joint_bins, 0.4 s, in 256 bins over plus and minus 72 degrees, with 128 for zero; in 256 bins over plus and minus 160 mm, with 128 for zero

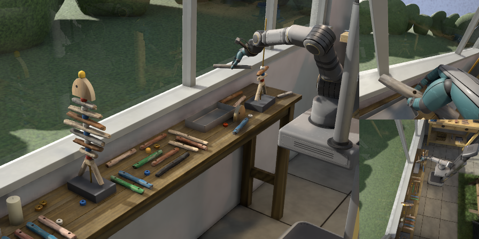R joints -100 39 -106 125 47 25 37, 500 30 265, 44 30 -85, 56 -83 0, 9, tips 13 24 104, 13 54 105, 5 38 53. Torso joints 517. Base. Camera -628 1752 957, 58 -70 -42, -77 -64 0

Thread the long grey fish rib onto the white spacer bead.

128 128 128 128 128 128 128 0 128 128 128 128 128 128 128 128 128 128 100 55 128
